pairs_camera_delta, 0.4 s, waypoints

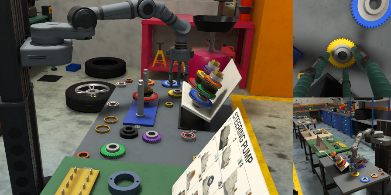R 166 -67 1677, -3 93 37, 16 -36 92, 64. Base. Camera 583, 2 -93 -38

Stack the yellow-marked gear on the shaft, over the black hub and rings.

position x=+0 y=+24 z=+10 rotation rx=+0.2 ry=+0.1 rz=-0.4 | base forward=+0 left=+0 turn_left=+0.0
